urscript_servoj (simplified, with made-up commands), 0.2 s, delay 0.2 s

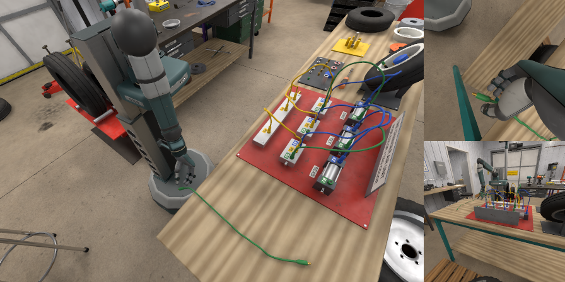R joints 33 52 137 -35 -112, 352 -232 832, 16 -77 -62, 39 63 -67, 27, tips 16 26 124, 24 68 126, 6 67 125. Torso joints 739. Base. Camera 714 -446 1570, -39 49 -78, 84 53 -8
servoj([0.5724, 0.9120, 2.3888, -0.6036, -1.9575])
rq_move(184)
set_thumb([0.016, 0.026, 0.124])
set_index([0.024, 0.068, 0.126])
set_middle([0.006, 0.067, 0.125])
set_torso([0.739])
set_base([0.000, 0.000, 0.0000])

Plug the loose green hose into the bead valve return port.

servoj([0.5799, 0.9779, 2.3314, -0.6267, -2.0384])
set_index([0.024, 0.069, 0.125])
set_middle([0.006, 0.068, 0.125])
